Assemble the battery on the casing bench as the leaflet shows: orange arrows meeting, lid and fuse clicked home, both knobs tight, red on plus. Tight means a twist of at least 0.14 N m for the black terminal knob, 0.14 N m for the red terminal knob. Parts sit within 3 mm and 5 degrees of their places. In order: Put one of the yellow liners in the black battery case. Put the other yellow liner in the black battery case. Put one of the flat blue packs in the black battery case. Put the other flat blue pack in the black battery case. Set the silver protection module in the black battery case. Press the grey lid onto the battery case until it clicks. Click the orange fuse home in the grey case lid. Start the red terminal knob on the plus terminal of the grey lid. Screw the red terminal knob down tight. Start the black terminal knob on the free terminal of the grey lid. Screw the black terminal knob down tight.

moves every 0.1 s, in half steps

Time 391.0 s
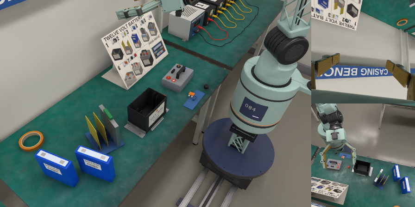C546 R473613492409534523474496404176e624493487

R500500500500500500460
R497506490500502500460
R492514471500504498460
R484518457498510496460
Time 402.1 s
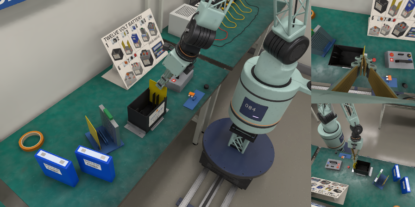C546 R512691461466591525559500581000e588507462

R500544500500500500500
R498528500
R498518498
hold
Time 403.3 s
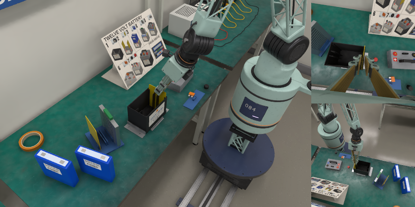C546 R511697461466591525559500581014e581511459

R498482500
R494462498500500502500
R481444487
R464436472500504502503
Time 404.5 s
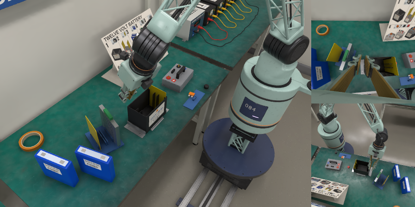C546 R473680429472591531573499568017e572519447

R406500425498512506500
R406500425498512506500
R408500427500512506500
R414504431500512504500
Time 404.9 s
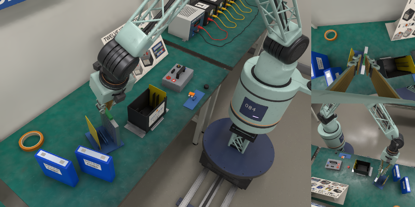C546 R454679414476591534580499560017e559532436

R427506442500508504500
R442510457500504504500
R465514474
R481516487
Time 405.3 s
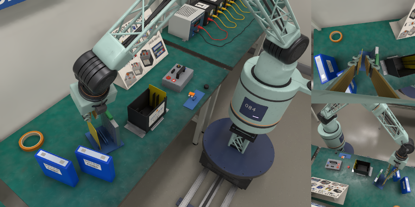C546 R444682405477591535582499557017e550544429

R494510498
R498504500
hold
hold
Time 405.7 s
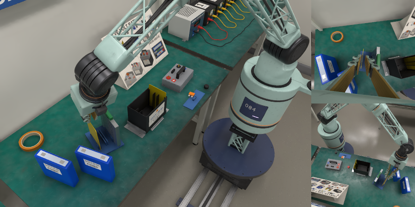C546 R443682405476591534582500558017e550544429

R500518502
R500536502
R500552502
R500552500
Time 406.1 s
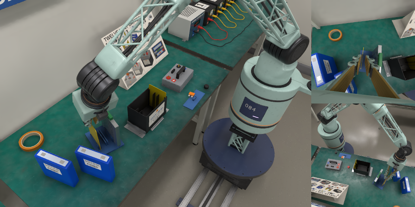C546 R443690406476591535582500557017e547547428

R498540498
R498526498
hold
R500502500
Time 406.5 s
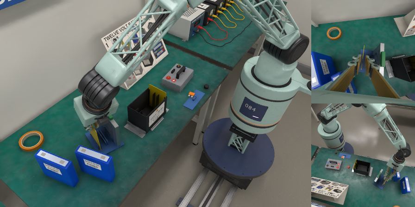C546 R443695405475591535582500558017e545549427

hold
R500500500500500500483
hold
R500500500
hold
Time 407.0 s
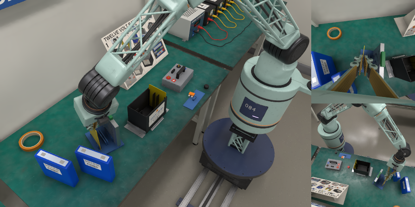C546 R443695405475591534582500558001e545549427

hold
hold
hold
hold
R500480500
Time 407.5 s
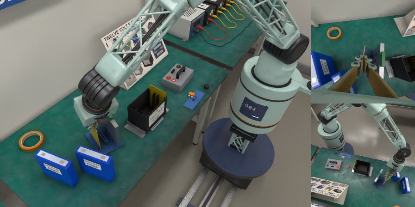C546 R443695405475591535582500558000e545549427

R498456500
R498424498498498500500
R496406498498496500500
R500384500500494502500
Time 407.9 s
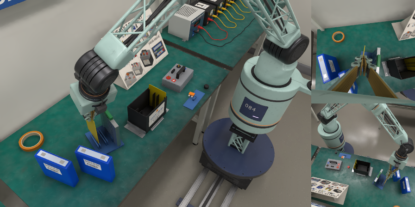C546 R443678405474591533580501559000e550543430

R504378502500490500500
R521384513502486500500
R541402524502486498500
R576432542502486498500
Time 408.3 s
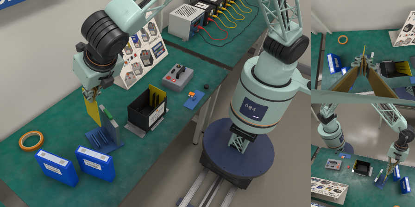C546 R449655408471591530574502567000e562529437

R603464558504486496500
R616490567502484496500
R619506565502484496500
R615520564502486494500
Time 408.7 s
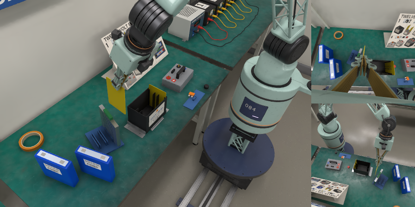C546 R473654422466590527564502576000e582513449

R607532560502488494500
R586542547502492494500
R562548534500494494500
R531544516
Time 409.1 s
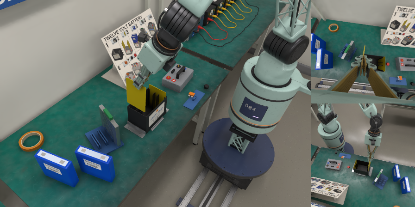C546 R489662431465590525559501581000e593506456

R510532507500500496500
R500518498
hold
hold
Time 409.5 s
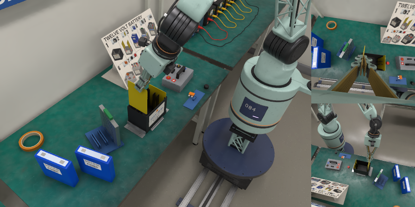C546 R490665431466591525559500581000e591507455

hold
R498508500
R498514498
R496520496
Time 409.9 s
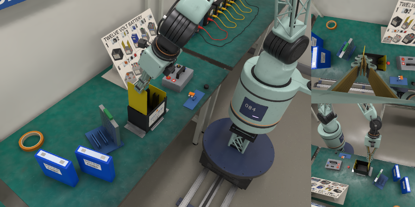C546 R489668431466591525559500581000e590508454

R496516494
R496510496
hold
R500500500498498502500
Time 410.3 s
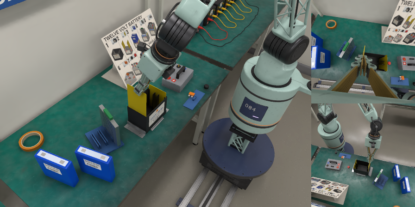C546 R489669430466591525559500581000e588509453

hold
hold
R502516500
R504534502500500498500
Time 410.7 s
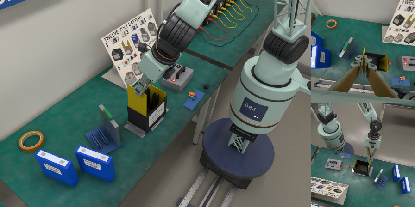C546 R489672430465591524559501581000e588509453

R502560504
R502576502
R502582502
R502574500
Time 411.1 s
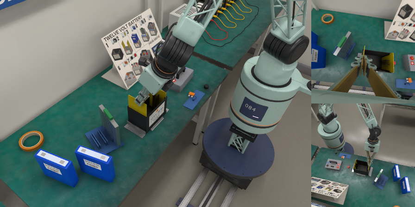C546 R489687430466591524559501581000e579515448

R500558500
R500546500
R500530498500500500500
R498520498
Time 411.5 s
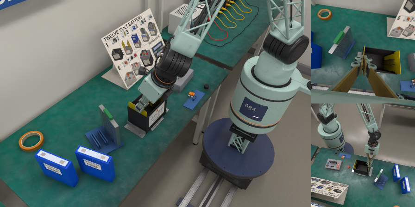C546 R489696430466591524559500581000e573520444

hold
R500504500
hold
hold
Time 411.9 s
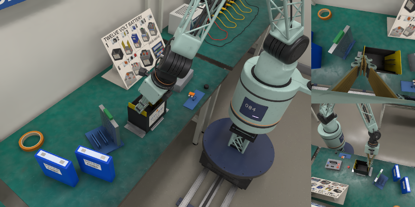C546 R489696430465591524559501581000e572520443

R500502500500500500510
R498502500500500500508
hold
hold
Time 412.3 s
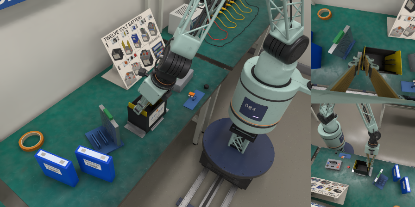C546 R489697430465591524559501581014e572520443

R500496500
R500476500
R496456496500500500540
R483438477498498500540
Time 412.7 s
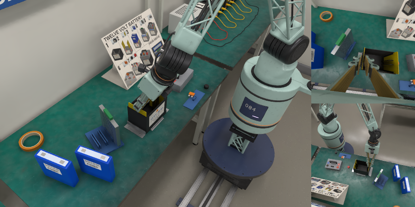C546 R488690429465591524558501581014e575518445

R465436454498496500540
R448450427500492498540
R435470406500488498540
R428488396498484498540
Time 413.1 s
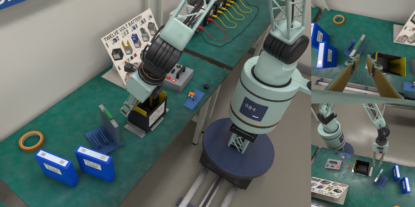C546 R477681413466591521553500585038e576518442

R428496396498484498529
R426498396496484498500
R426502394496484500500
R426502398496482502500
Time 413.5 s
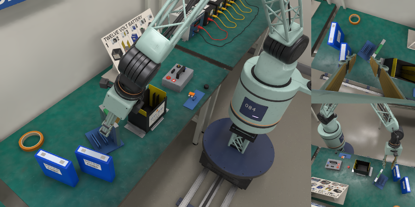C546 R462680391467593517544499590060e567528432

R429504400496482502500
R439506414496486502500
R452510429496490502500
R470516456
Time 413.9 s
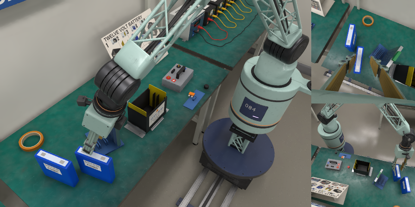C546 R451682374468594514536499593060e559539423

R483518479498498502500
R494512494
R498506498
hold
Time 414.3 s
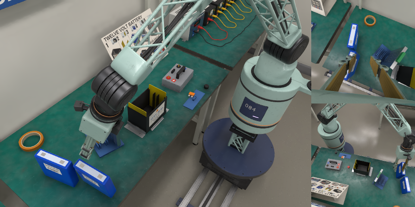C546 R449684373467593513536499593060e557542421

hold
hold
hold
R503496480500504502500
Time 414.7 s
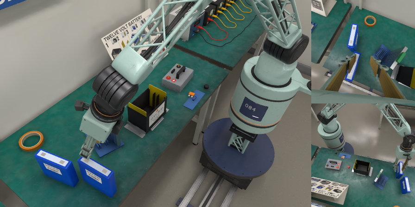C546 R449684373467593513536500593060e557541422

R506492458500510502500
R511490439500518500500
R513494439500522500500
R512504457500518500500
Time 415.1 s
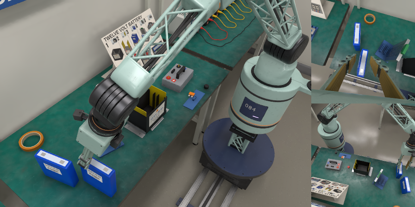C546 R452682361468593517548500588060e558546415

R509514480500512500500
R504510496
R502506500
hold
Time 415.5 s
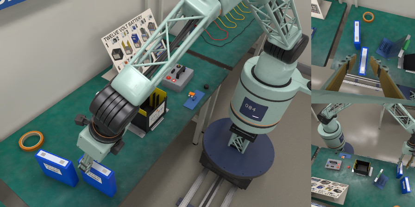C546 R453684360469593518551500586060e558548412

hold
hold
hold
hold
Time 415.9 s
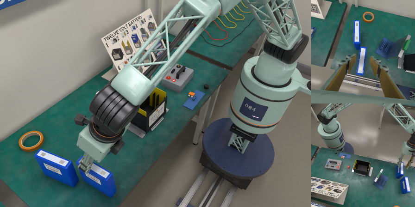C546 R453684360469593518551500586060e558548412

hold
hold
hold
hold
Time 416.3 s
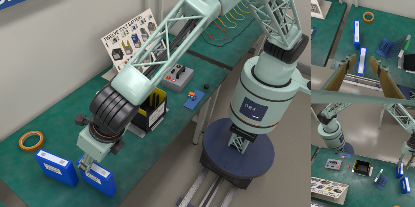C546 R453684360469593518551500586060e558548412

hold
hold
hold
R502516500
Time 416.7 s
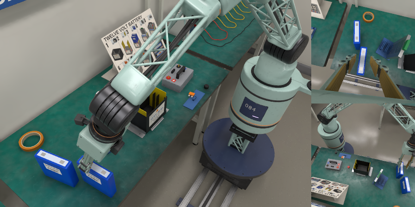C546 R453684360469593518551500586060e558548412

R504534502
R502550502
R500550502
R500540500
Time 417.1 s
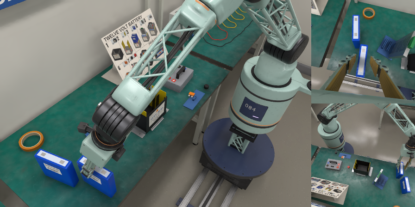C546 R453694360469593518551500586060e555551410

R500526500
R500512500
hold
hold
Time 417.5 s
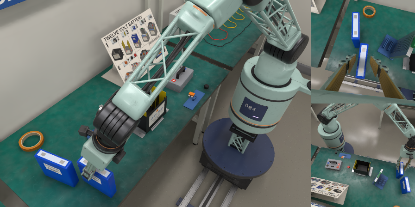C546 R453696360469593518551500586060e554553409

R500498498500500500466
hold
R500500500
hold
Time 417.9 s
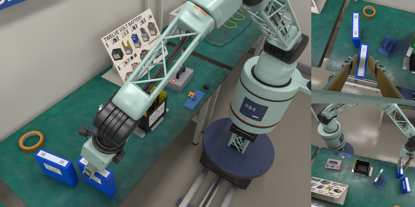C546 R453696360469593518551500586037e555553409

hold
hold
hold
hold
R500476500
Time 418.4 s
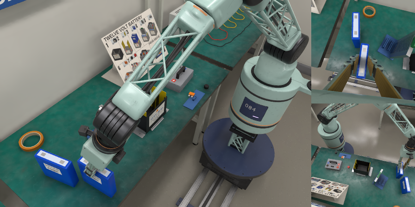C546 R453696360469593518551500586035e555553409

R498446500500498502500
R500402504498490502500
R507370512498482502500
R520372543500470502500
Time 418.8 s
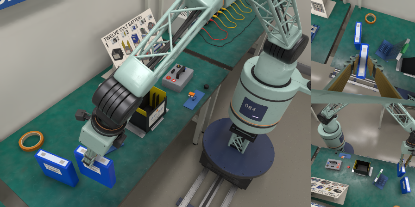C546 R454677362467593515542501591035e560544415

R532392572500462500500
R541418598502456498500
R546432609504454496500
R546446613506454496500
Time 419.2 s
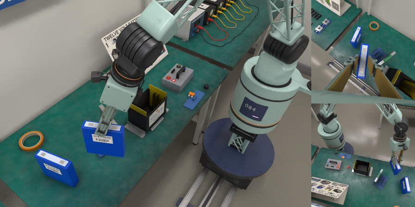C546 R462662382463593501509502600035e573522436

R544456613504454496500
R540462604504458496500
R537464596506462498500
R533468586506464498500
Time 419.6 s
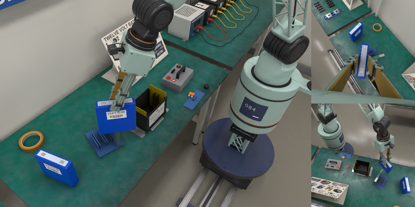C546 R470656403464593490477502597035e584510455

R533468582506466498500
R530470580504466498500
R530472578502468500500
R530472578502468500500
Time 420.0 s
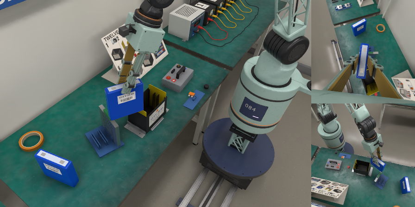C546 R477651420468593481453502588035e592504468

R532472578504468500500
R531474582504468500500
R533478586504466500500
R535486592502466500500
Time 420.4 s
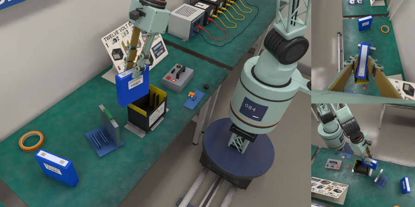C546 R484647437474593474432501574035e599500479

R541498594504466500500
R537518582504474500500
R531538562504482498500
R518542533504488496500
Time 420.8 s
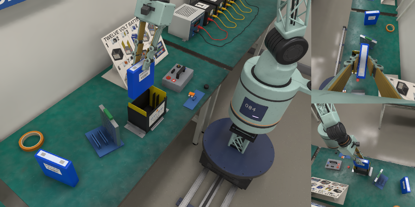C546 R491653452478593470420500560035e601499487

R507530512
R502512502502498498500
hold
hold
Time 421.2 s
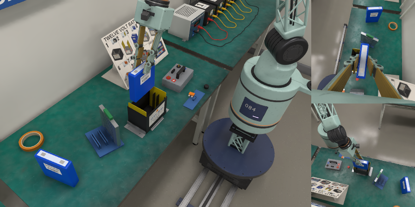C546 R491657453479593471419501559035e597500487

hold
R502502502500500502500
R504512502
R506524502
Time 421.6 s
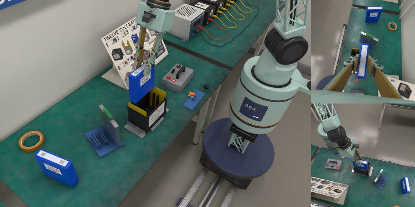C546 R491660453477593471419499559035e597500487

R504532502
R502534502
R500528502
R502524502
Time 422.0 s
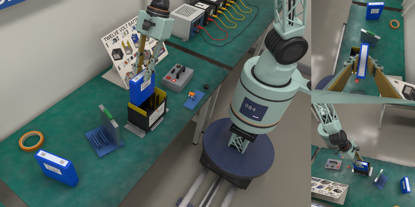C546 R491667453478593471419500559035e591502486

R502530500
R504552500
R506572500
R504580502502500496500
